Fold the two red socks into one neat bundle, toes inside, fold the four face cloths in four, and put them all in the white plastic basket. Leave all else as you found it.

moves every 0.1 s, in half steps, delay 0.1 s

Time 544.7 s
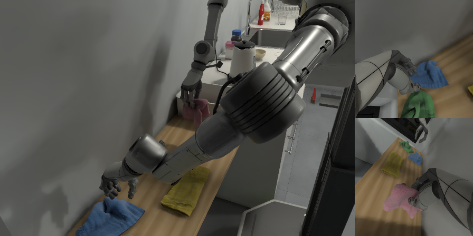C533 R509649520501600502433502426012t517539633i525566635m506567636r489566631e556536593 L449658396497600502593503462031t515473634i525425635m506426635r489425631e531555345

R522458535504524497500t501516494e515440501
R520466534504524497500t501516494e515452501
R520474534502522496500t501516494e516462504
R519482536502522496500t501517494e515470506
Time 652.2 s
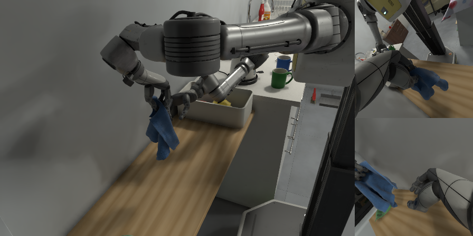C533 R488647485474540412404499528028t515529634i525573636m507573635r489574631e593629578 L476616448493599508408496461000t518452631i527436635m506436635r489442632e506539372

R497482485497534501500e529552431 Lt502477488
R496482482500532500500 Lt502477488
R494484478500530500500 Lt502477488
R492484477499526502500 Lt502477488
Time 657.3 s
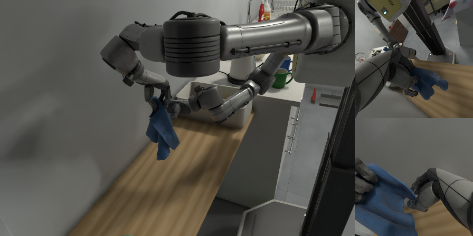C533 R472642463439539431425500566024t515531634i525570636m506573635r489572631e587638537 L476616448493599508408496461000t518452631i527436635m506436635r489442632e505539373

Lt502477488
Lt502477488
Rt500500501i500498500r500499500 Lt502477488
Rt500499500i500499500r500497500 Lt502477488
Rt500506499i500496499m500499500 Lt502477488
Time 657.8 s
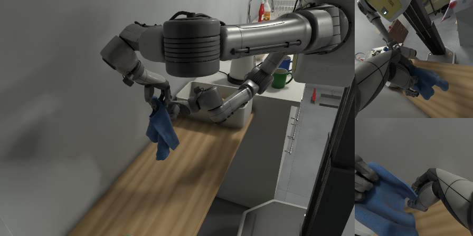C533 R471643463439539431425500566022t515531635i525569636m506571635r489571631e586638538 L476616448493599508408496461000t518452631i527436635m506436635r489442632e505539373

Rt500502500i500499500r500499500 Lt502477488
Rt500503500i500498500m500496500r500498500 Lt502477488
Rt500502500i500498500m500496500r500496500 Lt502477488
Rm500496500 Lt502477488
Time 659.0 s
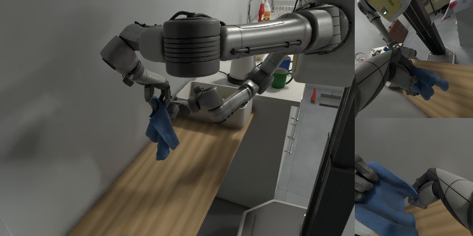C533 R471643463439539431425500566004t517543633i524562635m506564635r489561631e586638538 L476616448493599508408496461000t518452631i527436635m506436635r489442632e505539373

Rt500505499i500497499m500499500r500498500 Lt502477488
Rt501514495i499492497m500496498r500497500 Lt502477488
Rt502524490i498486495m500492497 Lt502477488
Rt503528486i497483493m500492496 Lt502477488
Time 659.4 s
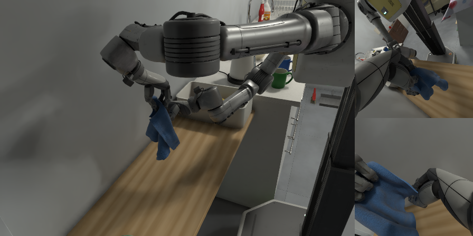C533 R471643463439539431425500566001t518544633i525561635m506562634r489559631e586638538 L476616448493599508408496461000t518452631i527436635m506436635r489442632e505539373

Rt503528486m500493497 Lt502477488
Rt503528486r500499500 Lt502477488
Rt503528486 Lt502477488
Rt503528486i498482493 Lt502477488
Rt503528485i498481492 Lt502477488
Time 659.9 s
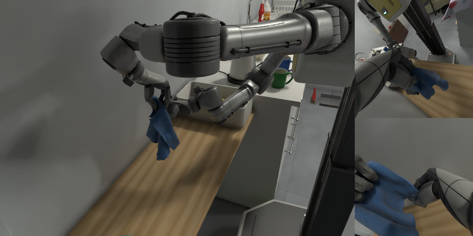C533 R471643463439539431425500566000t518546633i524562635m506559634r489556631e586638538 L476616448493599508408496461000t518452631i527436635m506436635r489442632e505539373

Rt503529486m499494498r500499500 Lt502477488
Rt503529486 Lt502477488
Rt503529485m499493497 Lt502477488
Rt503529485i498480492 Lt502477488
Rt503529485 Lt502477488
R504492505501498498500t503529485 L504498502501498498500t502477488
R508486511503498499500t503529485m500493497r500499500 L501498503499496497500t502477488
R510480519504496497500t503529485 L500498504497492496500t502477488
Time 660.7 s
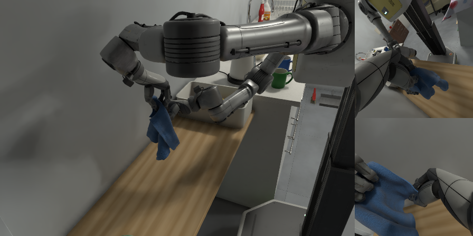C533 R472641464440540431425500566000t518546633i526561635m506558634r489556631e586638539 L476616448494599508408498460000t518452631i527436636m506436635r489442632e505539373

R513476523505494496500t503529485 L501496507497488494500t502477488
R512472527507492495500t503529485 L502496508498486492500t502477488
R514470528508492493500t503530485 L500498509498484492500t502477488
R514468528508492493500t503530485e477476551 L500498509499484493500t502477488
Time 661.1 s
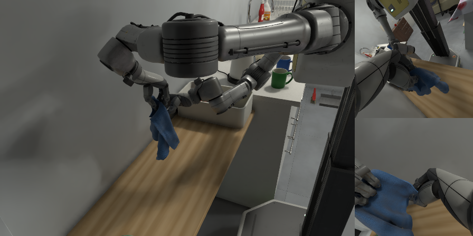C533 R474636469445545430422500562000t518546633i526561635m506558634r489555631e584636547 L475616449498600506413501451000t518452631i527436636m506436635r489442632e505540374

R515468527508492493500t503530485 L501498507499484493500t502477488
R514468528507492495500t503530485 L501498507499484493500t502477488
R513468526507492495500t503530485 L501498510499484493500t502477488
R513468526510492494500t503530485 L503496511499482493500t502477488e496496507
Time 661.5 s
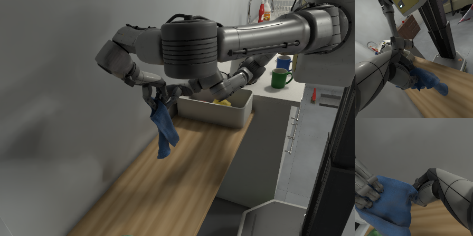C533 R477631474451551430418500557000t518546633i526561636m506558634r489555631e580631557 L475616451503600505419506441000t518452631i527436635m506436635r489442632e504541374

R513470523510492494500t503530485r500499500 L504498509501482494500t502477488e498496504
R513472523510494494500t503530485m500492497 L501498510501484494500t502477488e499504502
R514472521507494495500t503530485 L502498508500484496500t502477488e501506498
R512472520507494495500t503530484i495480491 L504498509502482496500t502477488
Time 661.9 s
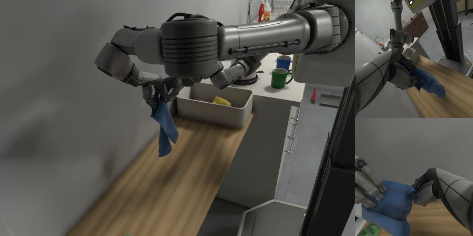C533 R479625479456558431416500554000t518547633i526561636m506558634r489555631e577626564 L475616453507600506427509432000t518452631i527436635m506436635r489442632e505540374

R513472518509494496500t504530484 L506500510503482495500t502477488
R513472518510494494500t504530484 L505502512506484494500t502477488
R513472518510494494500t503530484i496479491e476464530 L503504511506484494500t502477488
R511474517510494494500t503530484 L505506512507482495500t502477489
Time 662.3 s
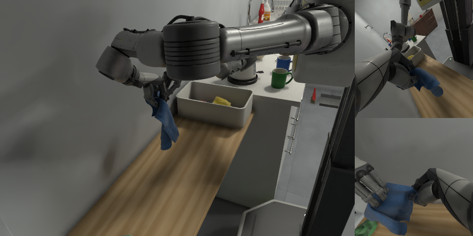C533 R482620483462564434413500550000t518547633i523562636m507558634r489555631e573620570 L475616455510599510437514424000t518452631i527436635m506436635r489442632e506541372

R511476517509494496500t503530485 L507506513507482495500t502477489
R512474516509494496500t503530485 L507508513509482496500t502477489i495520492
R512476516510494494500t503530485 L507508513509482496500t502477488
R513474514510496494500t503530485 L508510511509480496500t502477488i495521492
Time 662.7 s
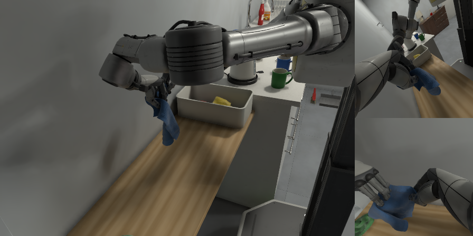C533 R484616486467570437411500546000t518547633i519563636m506557634r489555631e569614575 L476618458512598517448521417000t518452631i527436636m506435635r489441632e507543369

R513476514510496494500t503530484 L508510511509480496500t502476488
R511478513509496496500t503530484 L508512511511482497500t502476488
R508480511508496498500t503530484 L508510511511484497500t502476487m500511495r500508497
R507484508505498498500t503530484 L506508510508488498500t502476487
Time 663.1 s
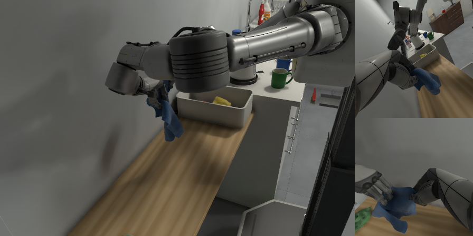C533 R485612488471575441410500544000t518547633i518563636m506557634r489555631e566609577 L477621461512596526460529413000t518452632i527436636m506435635r489439633e509545367

R508488507504498497500t503530484 L505504507505490498500t502476487
R506492506t503529484 L504504505t502476487
Rt503529484 Lt502476487
Rt503529485 Lt502476487
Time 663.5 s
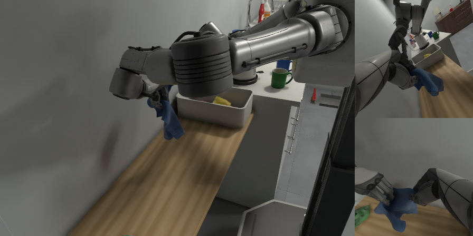C533 R486611489473577442410500543000t518547633i518563636m506557634r489555631e565607578 L477622462512595529463531412000t518452631i527436636m507436635r489441632e510546366

Rt503529485 Lt502476487
Rt503529485 Lt502475488
Rt503529485 Lt502475488
Rt503529485 Lt502475487
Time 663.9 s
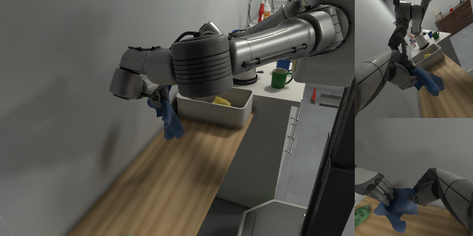C533 R486611489473577442410500543000t518547633i518563636m506557634r489555631e565607578 L477622462512595529463531412000t518452632i527436636m507435635r489441632e510546366

Rt503529485 Lt502475487i495521491r500507497
Rt503529485 Lt502475487
Rt503529485 Lt502475487
Rt503529485 Lt502475487
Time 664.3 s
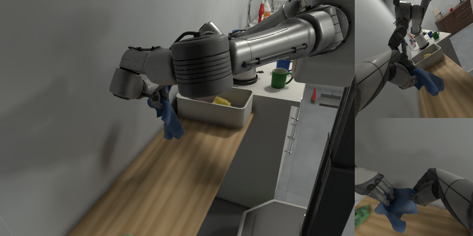C533 R486611489473577442410500543000t518547633i518564636m506557634r489555631e565607578 L477622462512595529463531412000t518452632i527436636m507435635r489441632e510546366

Rt503529485 Lt502475487
Rt503529485 Lt502475487
Rt503529485 Lt502475487e497496505
Rt503529485e497494505 L506500506t502475487
Rt503529485 L508498511t502476487
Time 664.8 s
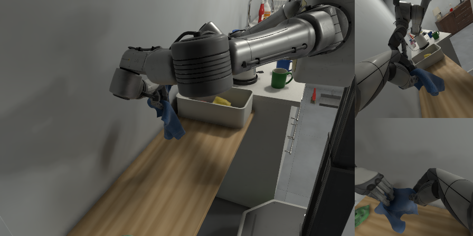C533 R486611489473577442410500543000t518547633i518563636m506557634r489555631e565607578 L478622462512595529464531412000t518452632i527436636m507435635r489441632e509545366

Rt503529485 L508500511t501481491i495518493m499510496r500504498
Rt503529485 L507498508t500495498i496510496m499506498r500499499
Rt503529485 Lt498510502i498500499m500499500r500492500
Rt503529485 L504494502t498509502i499502499m500502499r500495500
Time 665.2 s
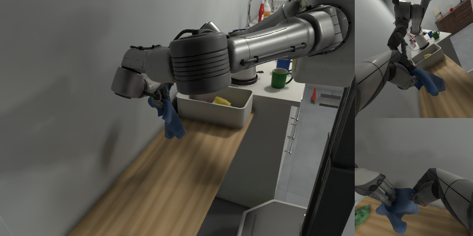C533 R486611489473577442410500543000t518547633i518563636m506557634r489555631e565607578 L478622464512595529464531412001t518453632i526436636m506436636r489441631e509545367

Rt503529485 L503492499t498513502i499498499m500498499r500492500
Rt503529485 L501492498t498513501i499493500m500494500r500491500
R505498503502500501500t503529485 L500494491498496499500i500490500m500491500r500490500
Rt503529485 L498496483498492499500r500494500
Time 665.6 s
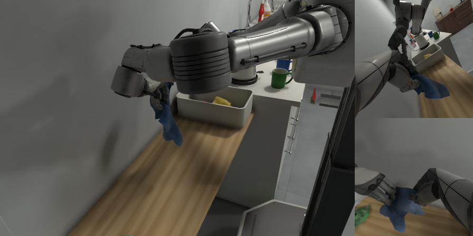C533 R486611489472577442410500543000t518547633i518563636m506557634r489555631e565606578 L478621463512595529464531412020t515468634i524432635m507432635r489430631e509544366

R505496503503500499500t503529485 L496492482496486498500i500497500r500498500
R505494503504500497500t503529485 L495486484495482497500
R506494506505500498500t503529485 L497484485494478494500
R505494507505500498500t503529485 L495484484492476493500
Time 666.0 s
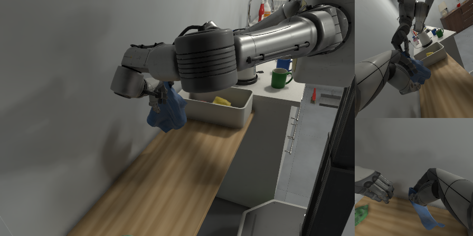C533 R486610490473578444410500543000t518547633i518563636m506557634r489555631e564605579 L477619459511596527474529408028t515472634i525428635m507427635r489427631e513541363

R506494506505500498500t503529485 L496488482494476490500
R506492506508500498500t503529485 L494490481495476488500
R506494506509500496500t503529485 L493492480495476488500e507484495
R504494505509498496500t503529485 L492492477495476488500
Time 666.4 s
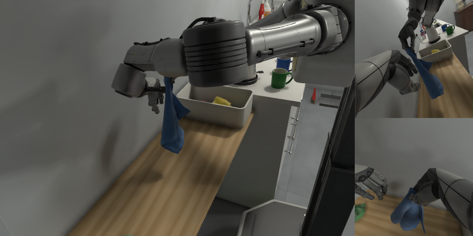C533 R487609491474581448410499543000t518547633i518563636m506557634r489555631e562602579 L475617455514596525493526404028t515472634i524428635m507427635r489427631e516538360

R505494507509498496500t503529485 L494494478496476486500
R506494506510500494500t503529485 L494494481497476485500
R506492506510500494500t503529485 L493494480495476484500
R506492506511498497500t503529485 L493494480495478484500
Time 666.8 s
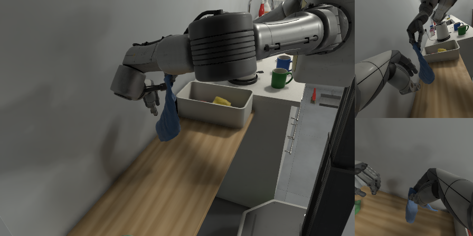C533 R488609492478586453409500542000t518547633i518563636m506557634r489555631e560599579 L473616451520595525513523404028t515472634i524428635m507427635r489427631e518535358

R505494507511498497500t503529485 L494496481495478484500
R506496506509500496500t503529485 L494496485494478485500
R504494505509500496500t503529485 L495496488494478485500
R505494503508498498500t503529485 L499498490496480486500
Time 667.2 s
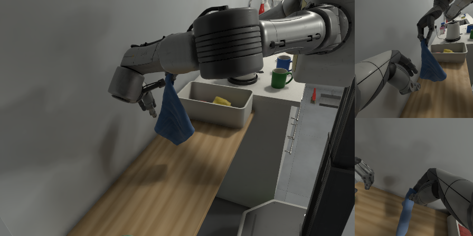C533 R488608493481589459409499542000t518547633i518563636m506557634r489555631e557595578 L471616447527593525531517406028t515472634i524428635m507427635r489427631e520533357

R506496506506498497500t503529485 L500500491497480485500
R506494506506500497500t503529485 L499502493500480484500
R506494506506500497500t503529485 L498504495500478484500
R505496503506498497500t503529485 L498508495501478485500e495500504
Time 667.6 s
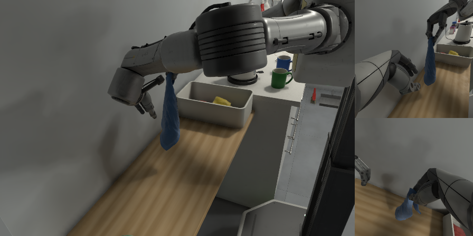C533 R489608494483592464409499541000t518547633i518563636m506557634r489555631e556593578 L470616445533590529546511412028t515472634i524428635m507427635r489427631e521533356

R505496503506498497500t503529485 L501512494504478484500e496502503
R504494505508498498500t503529485 L501514494504478484500e498512499
R506496506t503529485 L499518493507476483500e501522494
R507496504505498498500t503529485 L499518493509476484500e502528492
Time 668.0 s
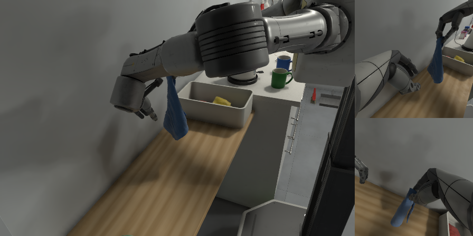C533 R489607495486594469408499540000t518547633i518563636m506557634r489555631e554591578 L470619444539585536561506421028t515472634i524428635m507427635r489427631e521535355

R507496504506498497500t503529485 L501520494509476484500e503530490
R505496503506500497500t503529485 L503524495510478485500e503534490
R505496503505500498500t503529485 L503524495512478486500e502534492
R505496503505498498500t503529485 L503526495512478486500e506538489
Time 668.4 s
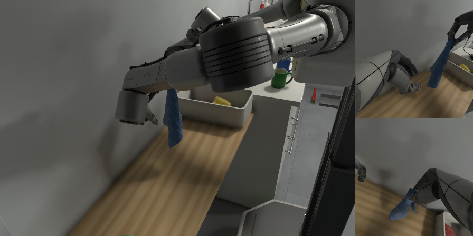C533 R490607496488595472408500539000t518547633i518563636m506557634r489555631e553589577 L470624443541577549574504433028t515472634i524428635m507427635r489427631e523540353

R504496505505498498500t503529485 L503526495512478486500e506542489
R504496505505500498500t503529485 L503528495512478486500e508542489
R505498503505500498500t503529485 L504528497511478488500e508546489
R505498503504498497500t503529485 L505528498513480489500e508548489
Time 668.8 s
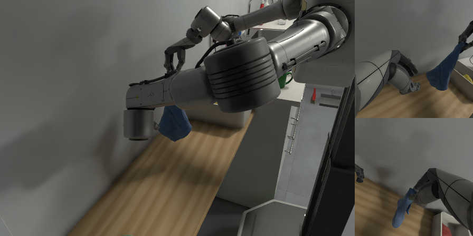C533 R490607496489596476408499539000t518547633i518563636m506557634r489555631e552587577 L469630442540568562584501445028t515472634i524428635m507427635r489427631e525548350

R504498505504500497500t503529485 L504528500514480492500e511548488
R504496505505500498500t503529485e496494498 L504528500513480493500e513550489
Rt503529485e494488499 L507530504513482493500e516558491
R504498502504500500500t503529485 L507532508515482494500e518568492
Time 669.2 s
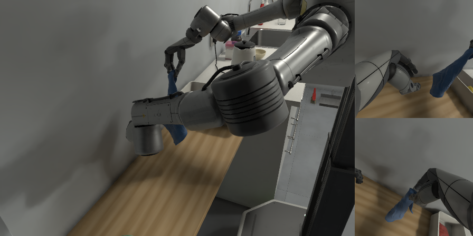C533 R491607497491597479407500538000t518547633i518563636m506557634r489555631e551586577 L469636442534559573591499458028t515472634i524428635m507427635r489427631e529558347

R504496505504500497500t503529485 L508536514515480494500e523574492
R504498505504500497500t503529485 L510540515517480494500
R503498504503500499500t503529485 L511540517518480496500
R504498502503500499500t503529485 L512542520518480496500e538596501
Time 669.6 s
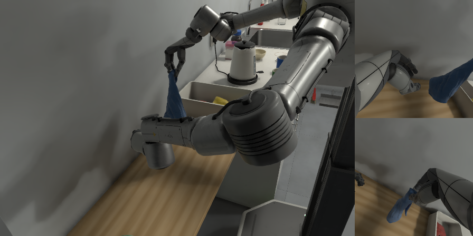C533 R491607497492598481407500538000t518547633i518563636m506557634r489555631e551584577 L470642445528550582595499469028t515472634i524428635m507427635r489427631e533569345

R504496502503500499500t503529485 L512540520518480496500e540598506
R505498503503500499500t503529485 L510538519515482497500e543594510
R505498503503500499500t503529485 L507530516512486500500e537578511
Rt503529485 L508522514509490500500
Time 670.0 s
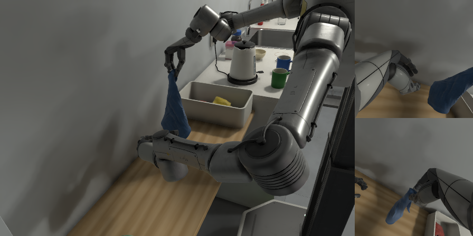C533 R491607498493598483407500538000t518547633i518563636m506557634r489555631e550583576 L471651449516538591599499483028t515472634i524428635m507427635r489427631e543592346

Rt503529485 L507512508506494501500
Rt503529485 L504504505503496499500
Rt503529485
Rt503529485 L504496502500500500500
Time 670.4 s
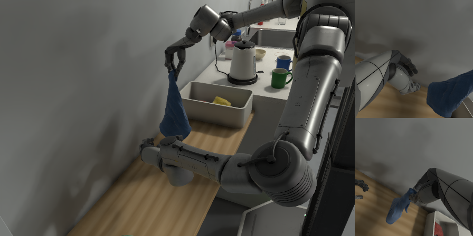C533 R491607498493598484407500538000t518547633i518563636m506557634r489555631e550583576 L472654450512534593599499487028t515472634i524428635m507427635r489427631e546596347

Rt503529485
Rt503529485
Rt503529485
Rt503529485
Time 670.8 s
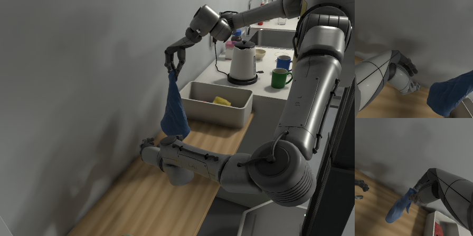C533 R491607498493598484407500538000t518547633i518563636m506557634r489555631e550583576 L472654450512534593599499487028t515472634i524428635m507427635r489427631e546596347

Rt503529485 L502498501
Rt503529485
Rt503529485
Rt503529485
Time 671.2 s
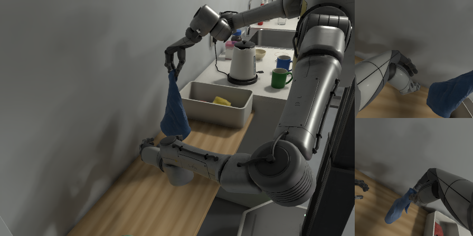C533 R491607498493598484407500538000t518547633i518563636m506557634r489555631e550583576 L472654450512534593599499487028t515472634i524428635m507427635r489427631e546596347

Rt503529485
Rt503529485
Rt503529485
Rt503529485
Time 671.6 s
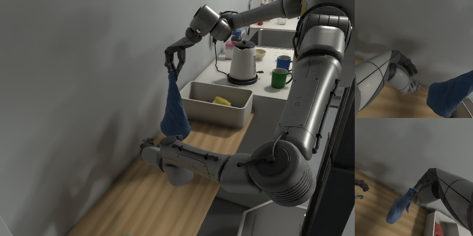C533 R491607498493598484407500538000t518547633i518563636m506557634r489555631e550583576 L472654450512534593599499487028t515472634i524428635m507427635r489427631e546596347

Rt503529485
Rt503529485
Rt503529485
Rt503529485
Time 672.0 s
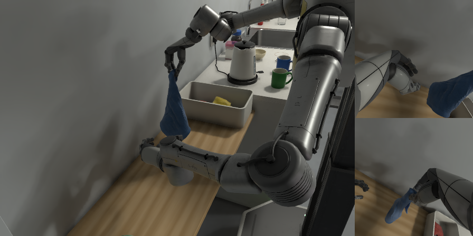C533 R491607498493598484407500538000t518547633i518563636m506557634r489555631e550583576 L472654450512534593599499487028t515472634i524428635m507427635r489427631e546596347

Rt503529485
Rt503529485
Rt503529485
Rt503529485
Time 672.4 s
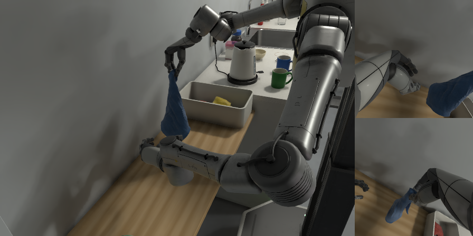C533 R491607498493598484407500538000t518547633i518563636m506557634r489555631e550583576 L472654450512534593599499487028t515472634i524428635m507427635r489427631e546596347

Rt503529485
Rt503529485
Rt503529485
Rt503529485
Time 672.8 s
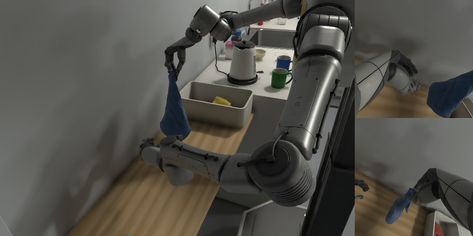C533 R491607498493598484407500538000t518547633i518563636m506557634r489555631e550583576 L472654450512534593599499487028t515472634i524428635m507427635r489427631e546596347

R502498501t503529485 L504498500
R502498501500504500500t503529485 L510498499500498500500
R500498500500508500500t503529485 L515496497500494500500
R498498499500512500500t503529485e491492488 L521496495499490502500
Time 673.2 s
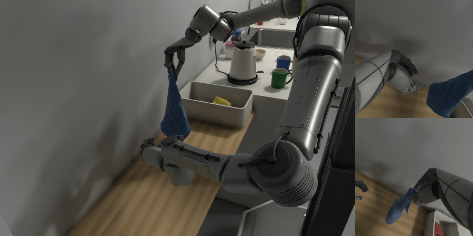C533 R491607498493598484408500540000t518547633i518563636m506557634r489555631e550583575 L473654450511534593599499489028t515472634i524428635m507427635r489427631e547596346

R496498500498516499500t503529485e488482489 L527496497499490502500
R494498499498518499500t503529485e485470490 L530496498500488500500
R494500499498520499500t503529485e482462490 L532496499500486500500
R491500500498522499500t503529485e480456487 L533496502502484501500
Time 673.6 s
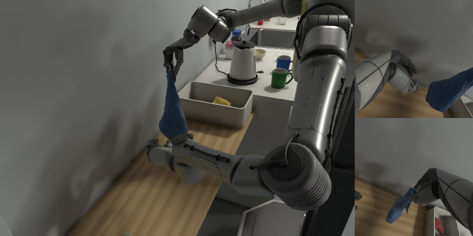C533 R489607497492598484414501552000t518547633i518563636m506557634r489555631e547578573 L478653449502535594600500498028t515472634i524428635m507427635r489427631e553596343

R493498501499522497500t503529485e482460488 L533496502502486501500e524506493
R494496499498520499500t503529485e483460486 L532494504500486500500e516498493
R494498499498520499500t503529485e484460487 L529494505499486502500e512500495
R491498500498520499500t503529485e485458485 L527496508500486500500e510504499
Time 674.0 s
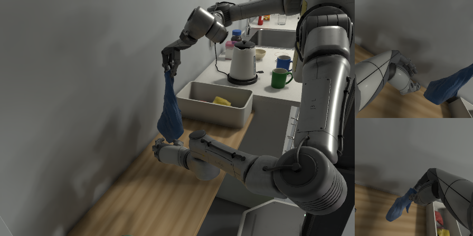C533 R486607497490598484423503564000t518547633i518563636m506557634r489555631e543570571 L483653449492535593600500509028t515472634i524428635m507427635r489427631e558596341

R491498500498520499500t503529485e486458483 L528496511500486500500e508506502
R494498499498520499500t503529485e486460483 L526496512500486500500e508510502
R496498500498522499500t503529485e487460482 L523496513502486501500e509516505
R496498500498522499500t503529485e489460483 L522496514502486501500
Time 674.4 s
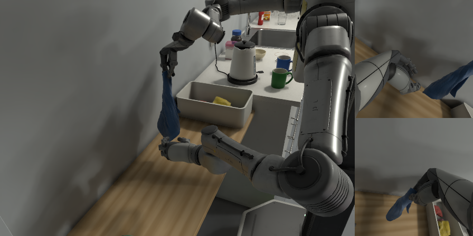C533 R484607497489598484434504575000t518547633i518563636m506557634r489555631e541561568 L488652451482534592598500519028t515472634i524428635m507427635r489427631e560598341

R493498501498520499500t503529485e487458477 L521496516500486500500
R494500499498520499500t503529485e488464475 L520498518500486500500
R494498499498520499500t503529485e489476474 L521496520500486500500
R494498499498520499500t503529485e492474477 L521496523499486502500
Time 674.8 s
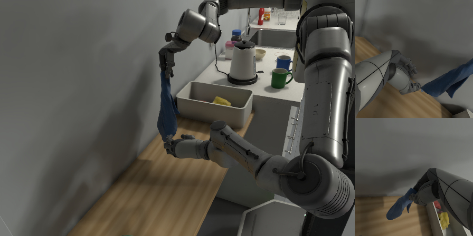C533 R482608496487598485446506584000t518547633i518563636m506557634r489555631e539554564 L491652454473534590596500529028t515472634i524428635m507427635r489427631e562603343

R493498501497522501500t503529485e490470476 L524496527500486500500
R493498501497522501500t503529485 L523498529500486500500
R494496499497520501500t503529485 L522494530500486500500
R496500500498520499500t503529485 L523496533500486500500
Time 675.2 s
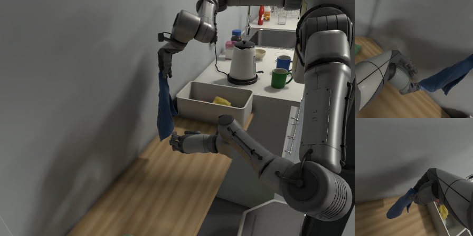C533 R480608496485598485459508591000t518547633i518563636m506557634r489555631e537551559 L495651460463534586592500539028t515472634i524428635m507427635r489427631e565611348

R496500500498520499500t503529485e492488477 L522496535500486500500
R494500499497520501500t503529485e495472477 L522498535500486500500
R494498499497520501500t503529485 L523498538500488500500
R496498500497520501500t503529485e495490479 L522498535500488500500
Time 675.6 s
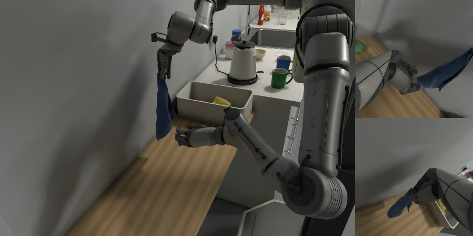C533 R478608496483598486471509595000t518547633i518563636m506557634r489555631e536548556 L498651466456535583588500547028t515472634i524428635m507427635r489427631e568619353

R496496500499518502500t503529485e496486482 L518494533499490502500
R497498501500512500500t503529485e497482480 L515496527499492502500e515532535
R500500500500508500500t503529485e499484486 L512500520500494500500
R502498501t503529485
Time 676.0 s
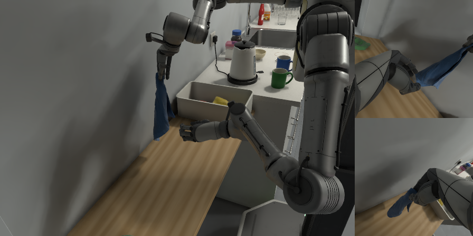C533 R477608495481597487483510598000t518547633i518563636m506557634r489555631e535544552 L501651472450535579585500553028t515472634i524428635m507427635r489427631e573629363

R502496501500502500500t503529485 L503496504
Rt503529485
Rt503529485
Rt503529485
